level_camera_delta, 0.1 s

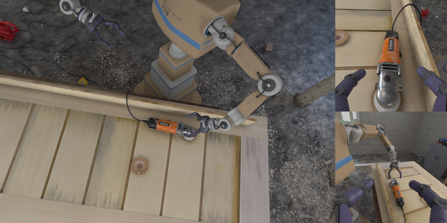R -136 899 697, 85 27 -46, -46 -6 -89, 64, tips 0 -41 146, 0 40 146. L 232 1254 424, -71 69 17, 15 -8 98, 92, tips 0 55 146, 0 -54 146. Camera 2216, 9 93 37, 100 -10 0

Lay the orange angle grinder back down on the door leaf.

done
